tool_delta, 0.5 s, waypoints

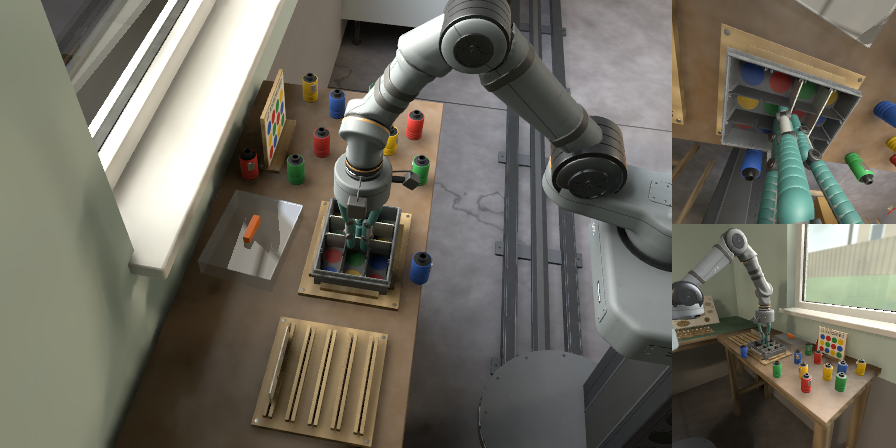R 57 994 777, 0 100 0, -76 0 65, 14. Base. Camera 1046, 1 77 63, 100 -1 0

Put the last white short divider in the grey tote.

R552489460500500528500
